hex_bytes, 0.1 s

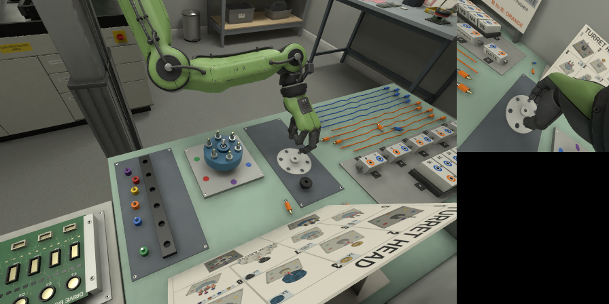R 223 442 450, 0 100 0, 47 0 -88, 40, tips 15 19 124, 24 74 126, 7 74 125, -10 40 66. Base. Camera 1365, 4 74 67, 100 -5 0

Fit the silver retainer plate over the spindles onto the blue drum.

7FD81A84981D8097D4952800800800800800800800800800800800800800800800
